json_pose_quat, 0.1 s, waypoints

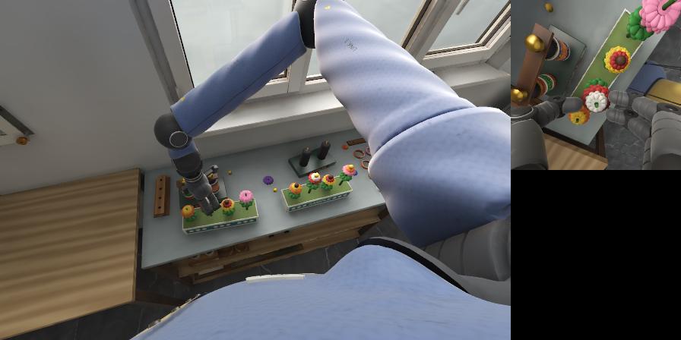R 522 71 929, 0 1 -100, -90 -43 0, 37, tips 0 -32 159, 15 28 161, -15 27 160. Base. Head -15 55. Camera 127 -22 1655, 55 -15 -82, -26 -97 0
{"arm": {"position": [0.522, 0.071, 0.929], "rotation": [0.003, -0.844, 0.536, 0.002], "gripper": 0.037, "thumb": [0.000, -0.032, 0.159], "index": [0.015, 0.028, 0.161], "middle": [-0.015, 0.027, 0.160]}, "base": [0.000, 0.000, 0.000], "head": [-0.262, 0.960]}

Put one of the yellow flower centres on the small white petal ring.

{"arm": {"position": [0.522, 0.071, 0.930], "rotation": [0.002, -0.847, 0.532, 0.001], "gripper": 0.038, "thumb": [0.000, -0.031, 0.159], "index": [0.015, 0.029, 0.160], "middle": [-0.015, 0.029, 0.160]}, "head": [-0.260, 0.959]}
